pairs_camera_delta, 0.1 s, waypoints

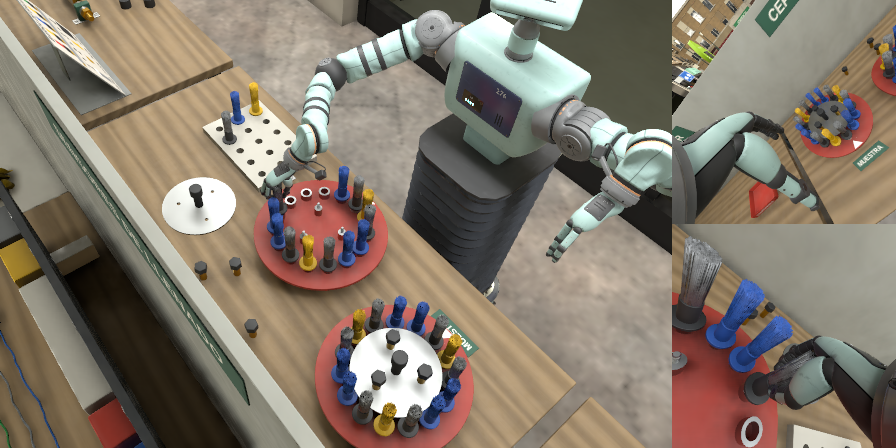R -154 -73 1484, -4 59 81, -94 24 -22, 17, tips 12 25 103, 21 55 104, 5 55 104. L 435 31 1036, -5 59 80, 78 -48 40, 81, tips 13 10 103, 18 -89 104, 3 -90 105. Base. Camera 1291, 4 -59 -80

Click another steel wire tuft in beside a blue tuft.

R: position x=+1 y=+16 z=+22 rotation rx=-0.1 ry=-0.2 rz=-0.1 grip=-14 thumb thumb_x=+2 thumb_y=+15 thumb_z=-5 index index_x=-2 index_y=-9 index_z=-3 middle middle_x=+0 middle_y=-8 middle_z=-3 | L: position x=+2 y=+0 z=+0 rotation rx=+0.2 ry=+0.0 rz=+0.0 | base forward=+0 left=+1 turn_left=+0.0
